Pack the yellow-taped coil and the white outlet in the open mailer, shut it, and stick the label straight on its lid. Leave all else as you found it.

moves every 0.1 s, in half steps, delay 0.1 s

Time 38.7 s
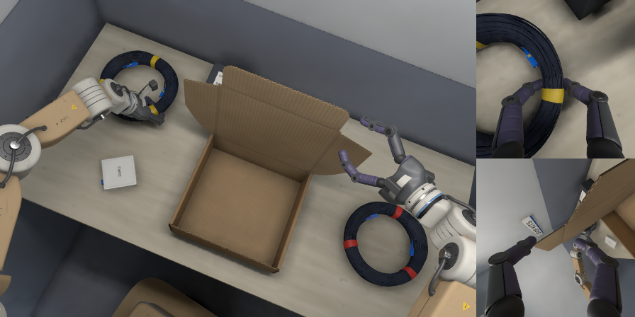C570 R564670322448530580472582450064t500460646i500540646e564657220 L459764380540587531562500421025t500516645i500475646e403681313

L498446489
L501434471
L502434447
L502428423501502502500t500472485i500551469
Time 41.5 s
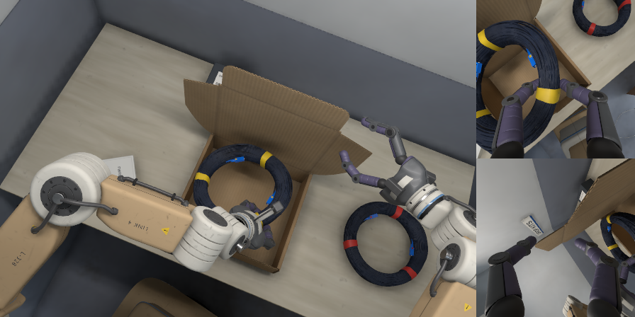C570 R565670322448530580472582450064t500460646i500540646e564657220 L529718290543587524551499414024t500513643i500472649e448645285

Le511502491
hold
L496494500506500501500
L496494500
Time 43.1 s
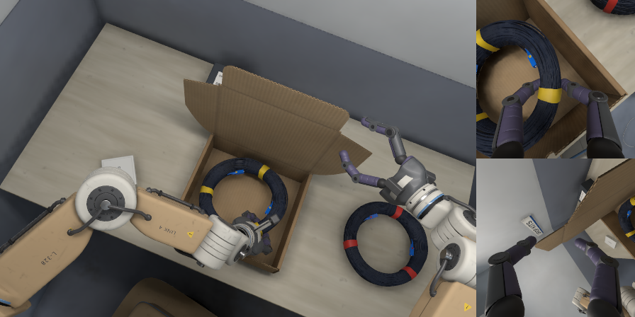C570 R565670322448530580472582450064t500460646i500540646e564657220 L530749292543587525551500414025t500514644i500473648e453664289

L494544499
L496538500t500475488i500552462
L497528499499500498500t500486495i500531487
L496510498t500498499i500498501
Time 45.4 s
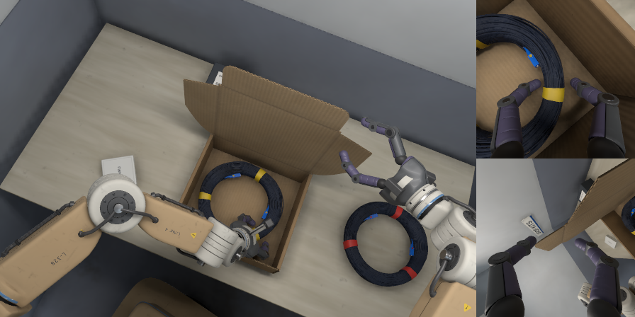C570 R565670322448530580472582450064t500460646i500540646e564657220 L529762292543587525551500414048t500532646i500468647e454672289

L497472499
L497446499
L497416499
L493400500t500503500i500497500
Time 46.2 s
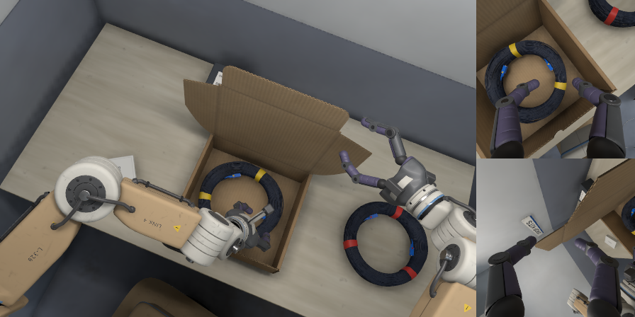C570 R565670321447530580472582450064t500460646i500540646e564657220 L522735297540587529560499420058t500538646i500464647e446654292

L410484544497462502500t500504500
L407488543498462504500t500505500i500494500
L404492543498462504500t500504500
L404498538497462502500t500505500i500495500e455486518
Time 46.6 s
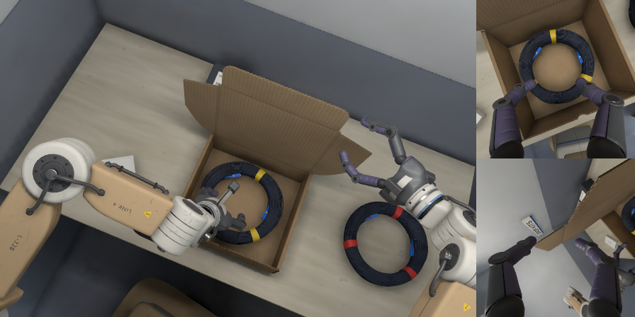C570 R565670322448530580472582450064t500460646i500540646e564657220 L505732305532588537577499436068t500542646i500458647e438651296

L401502538497460502500t500504500i500496500e457476510
L400506536498460504500t500505500i500495500e460482511
L399512534498462504500t500505500i500495500e459484509
L400516531498462501500t500505500i500494500e460488508
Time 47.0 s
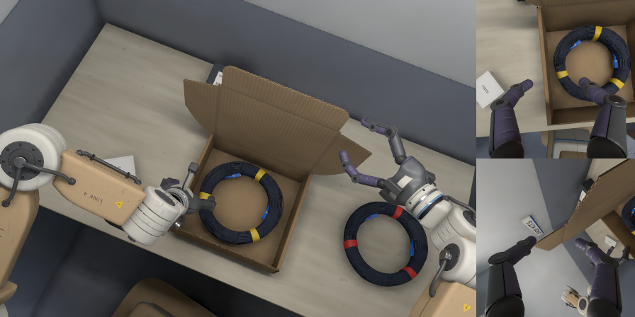C570 R565670322448530580472582450064t500460646i500540646e564657220 L481734315518589542593498464080t500549646i500452647e425645300

L401520526498462501500t500505500i500495500e461498512
L401524523497462502500t500505500i500495500
L401528523498462504500t500504500i500495500
L400532521498462504500t500504500i500496500
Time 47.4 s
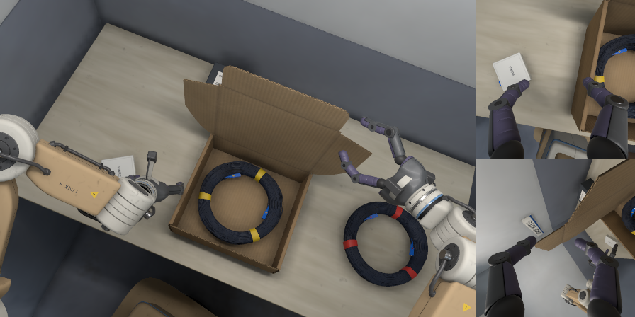C570 R564670322448530580472582450064t500460646i500540646e564657220 L462739320507590544599498488091t500554646i500447647e418645303

L405532517497464502500t500504500i500495500
L412530514497466502500t500504500i500495500
L431524510499474503500t500504500i500495500
L454516505501482502500t500503500
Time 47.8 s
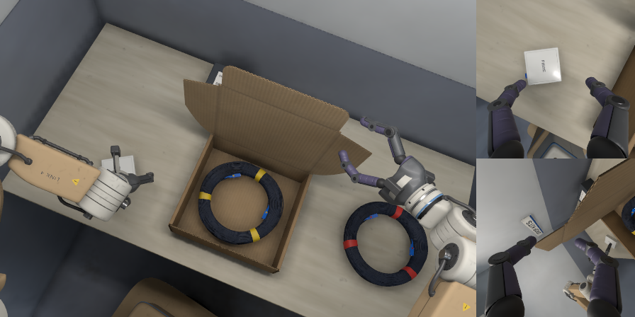C570 R564670322448530580472582450064t500460646i500540646e564657220 L441747324493590542599500516103t500560646i500440647e406651307

L479506501
hold
hold
hold
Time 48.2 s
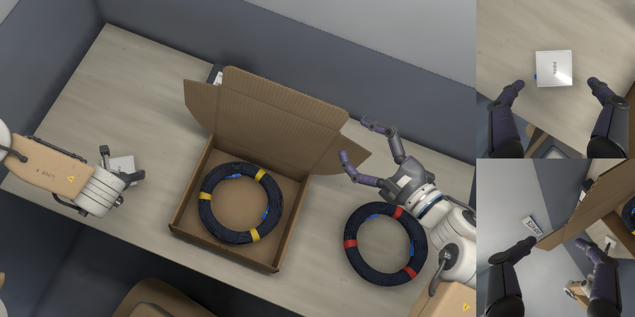C570 R564670322448530580472582450064t500460646i500540646e564657220 L438748325492590542598500519106t500561646i500439647e404652308

hold
hold
L502496496
hold
L501498497500498500500
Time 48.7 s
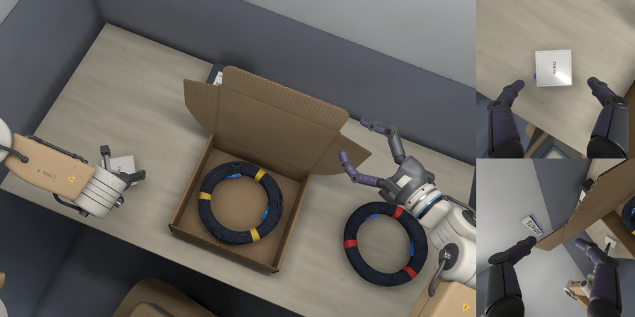C570 R564670322448530580472582450064t500460646i500540646e564657220 L439748325492590542598500519106t500561646i500439647e405652308

hold
hold
L495512508
L492528517
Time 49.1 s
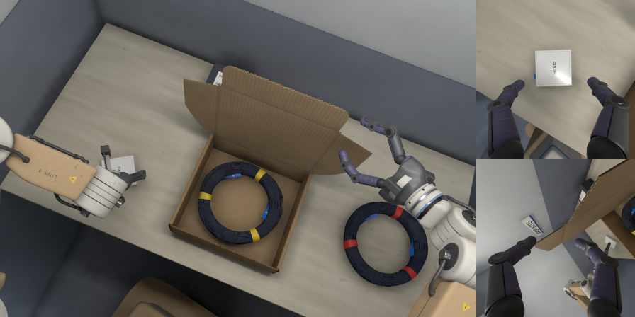C570 R564670322448530580472582450064t500460646i500540646e564657220 L439748325491590542598500520106t500561646i500439647e405652308

L490540525e490528511
L490544525499502498500e494530509
L492540521e494532509
L493534519500500500500e492538510
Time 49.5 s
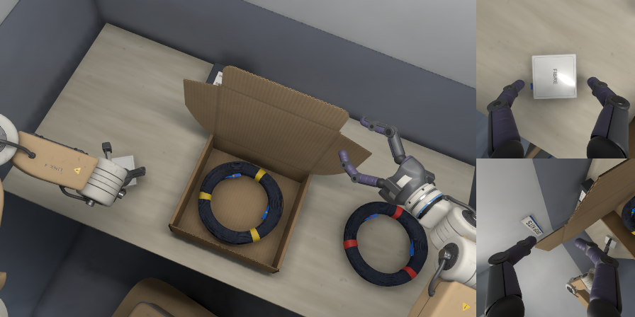C570 R564670322448530580472582450064t500460646i500540646e564657220 L437758331492591541598500519106t500561646i500439647e403660310

L495528515e494538509
L496524509e493532507
L498512504e498520504
hold
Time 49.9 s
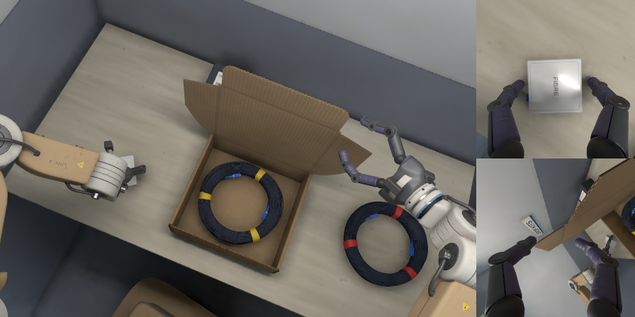C570 R564670322448530580472582450064t500460646i500540646e564657220 L436764334491591541598500520106t500561646i500439647e402666312

hold
Lt500492500i500505499
Lt500486500i500511500
Li500511500
Li500511500
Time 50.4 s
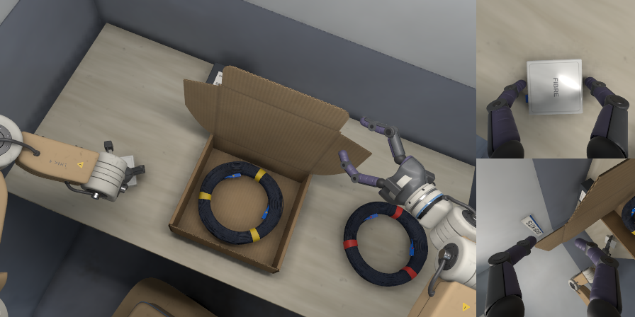C570 R564670322448530580472582450064t500460646i500540646e564657220 L436764334492591541598500520093t500554646i500444647e402666312

Li500504500
Lt500502501i500510500
Lt500486500i500531497
Lt500469496i500549488
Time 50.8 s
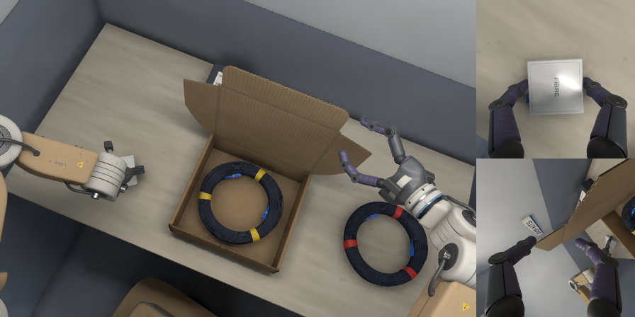C570 R564670322448530580472582450064t500460646i500540646e564657220 L436764334492591541598500520081t500551647i500454647e402666312

Lt500463494i500550486
Lt500462493i500551483
Lt500465493i500547486
Lt500469495i500543489
Lt500472496i500539491
L499494498t500475497i500535493
L499474498t500476498i500533494
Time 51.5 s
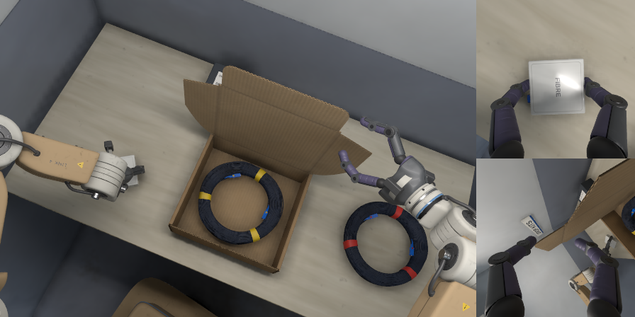C570 R564670322448530580472582450064t500460646i500540646e564657220 L436764334492591541598500519080t500550646i500454647e402666312

L501452497t500477498
L501436497i500532494
L502428496
L510428496500502500500
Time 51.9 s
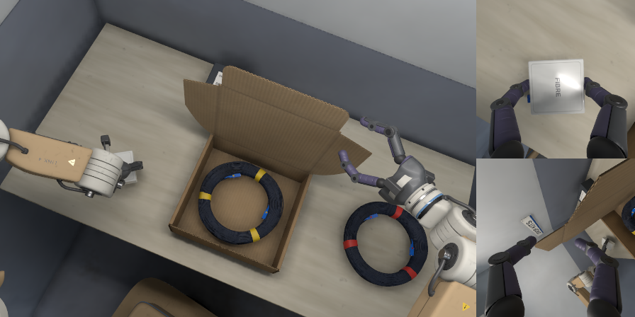C570 R564670322448530580472582450064t500460646i500540646e564657220 L436752334492591541598500519080t500550646i500454647e399658310

L521432496500504500500
L546442498500516500500
L571454496500528500500
L588466495500534500500
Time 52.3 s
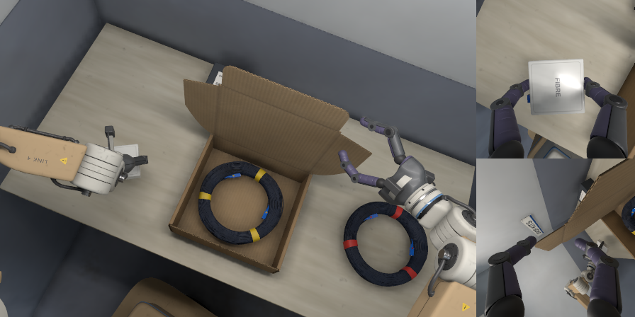C570 R564670322448530580472582450064t500460646i500540646e564657220 L446740334497591542600500508080t500550646i500454647e402651308

L596472492500536500500e560486491
L599478488500536500500e562490490
L599480486502538499500e561494488
L598482480502538499500
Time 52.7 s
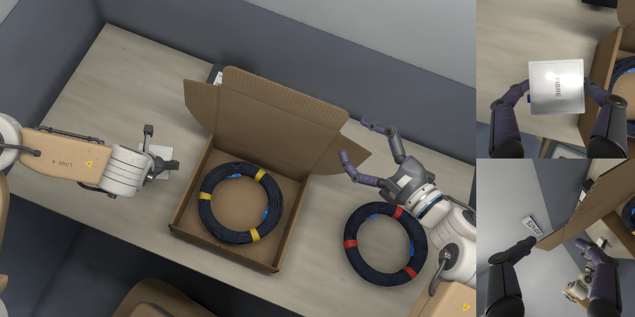C570 R564670322448530580472582450064t500460646i500540646e564657220 L467735332507591541598501481080t500550646i500454647e414649305

L595484479501538497500
L591488477499536498500
L592490474499538498500
L589492469502538499500
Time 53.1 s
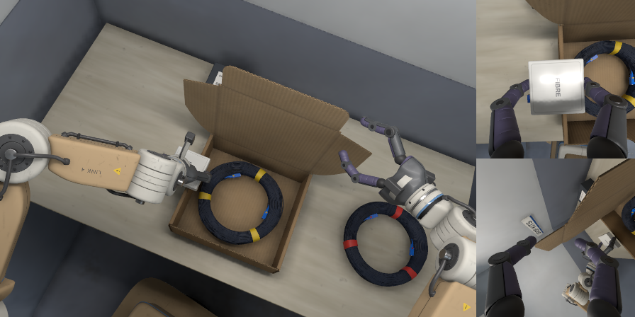C570 R564670322448530580472582450064t500460646i500540646e564657220 L488733327518591537589500455080t500550646i500454647e425649302

L587494465501536497500
L584496465501536497500
L578500463502536499500
L575502461502536499500
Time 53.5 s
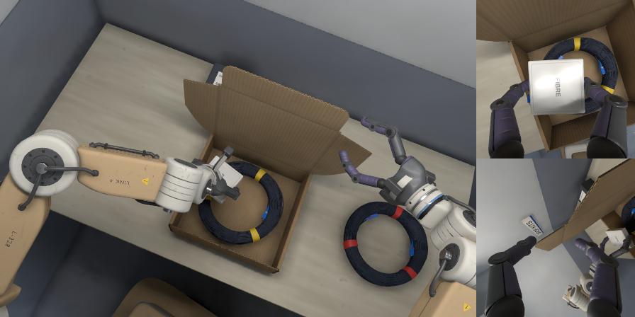C570 R565670322448530580472582450064t500460646i500540646e564657220 L507733319528591531574501433080t500550646i500454647e436650298

L568502462499532498500
L552500470499524498500
L532498480501516497500
L514498489
